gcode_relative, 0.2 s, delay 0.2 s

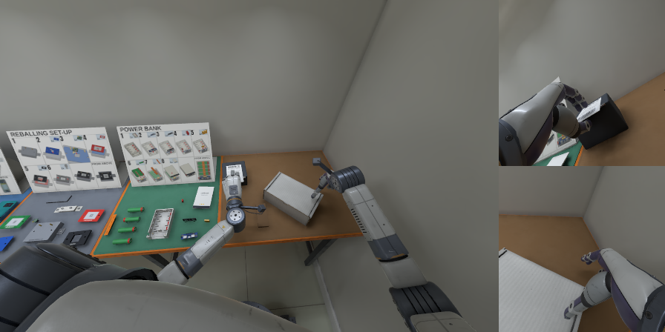R 633 -125 104, 2 27 -96, 94 -32 -7, 96, tips 15 -13 123, 24 105 125, 6 106 125, -10 40 66, -22 39 60. L 573 242 83, 70 36 -62, -55 -28 -79, 25, tips 15 -27 125, 24 -67 125, 6 -67 126, -10 -40 66, -21 -39 60. Base. Camera 126 25 692, 66 22 -72, 31 -95 0

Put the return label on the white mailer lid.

T2 G91 G1 X0.0 Y0.0 Z0.0 A0.0 B0.0 C0.0 S7.8
T2 M100 (thumb) 0.1 -3.8 0.0
T2 M100 (index) 0.0 2.9 0.1
T2 M100 (middle) 0.0 3.9 0.1
